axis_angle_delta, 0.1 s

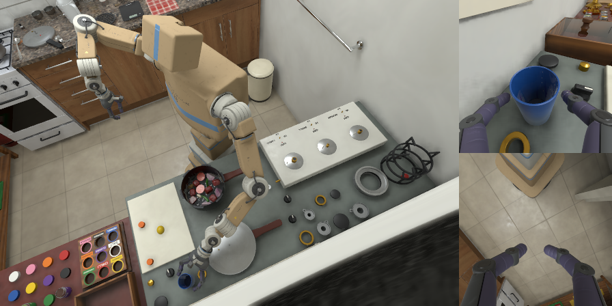R 338 -312 1015, 0 0 -100, 78 62 0, 25, tips 0 -21 146, 0 20 147. L 583 527 849, 85 15 -51, 17 -99 0, 76, tips 0 47 146, 0 -46 147. Base. Camera 369 702 1970, -26 -39 -88, -73 68 -8

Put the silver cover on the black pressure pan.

right position: 0.0 0.0 0.0; gripper: 2.5; thumb: 0.0 0.0 0.0; index: 0.0 -0.1 -0.1
left position: -0.6 -0.1 0.7; gripper: 7.7; thumb: 0.0 0.0 0.0; index: 0.0 0.0 0.0
base: 0.0 0.0 0.0
